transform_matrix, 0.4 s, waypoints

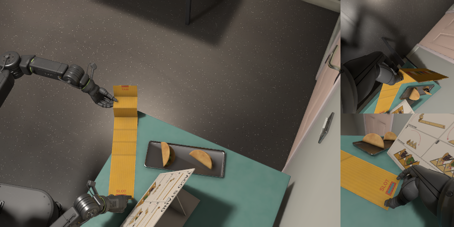R 651 64 12, -7 41 -91, 98 17 0, 43, tips 15 1 105, 14 76 106, 5 37 61, -8 34 54, -18 33 49. L 541 461 65, 95 -31 -7, 2 -15 99, 0, tips 13 -31 104, 14 -44 106, 4 -43 104, -11 -40 102, -23 -41 92. Base. Camera 931 -433 1592, -8 49 -87, 99 17 0
right matrix: -0.158 0.985 -0.073 0.651 0.896 0.174 0.408 0.064 0.415 -0.001 -0.910 0.012; gripper: 0.043; thumb: 0.015 0.001 0.105; index: 0.014 0.076 0.106; middle: 0.005 0.037 0.061; ring: -0.008 0.034 0.054; little: -0.018 0.033 0.049
left matrix: 0.317 0.022 0.948 0.541 0.939 -0.146 -0.311 0.461 0.131 0.989 -0.067 0.065; gripper: 0.000; thumb: 0.013 -0.031 0.104; index: 0.014 -0.044 0.106; middle: 0.004 -0.043 0.104; ring: -0.011 -0.040 0.102; little: -0.023 -0.041 0.092
base: 0.000 0.000 0.000

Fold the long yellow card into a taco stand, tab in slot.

right matrix: -0.150 0.985 -0.086 0.652 0.900 0.172 0.401 0.065 0.410 -0.017 -0.912 0.001; gripper: 0.039; thumb: 0.013 0.004 0.105; index: 0.012 0.075 0.106; middle: 0.005 0.037 0.062; ring: -0.008 0.034 0.055; little: -0.018 0.033 0.050
left matrix: 0.317 0.024 0.948 0.542 0.939 -0.145 -0.310 0.461 0.130 0.989 -0.068 0.064; gripper: 0.028; thumb: 0.013 -0.016 0.104; index: 0.014 -0.059 0.105; middle: 0.004 -0.060 0.105; ring: -0.011 -0.061 0.102; little: -0.024 -0.060 0.092
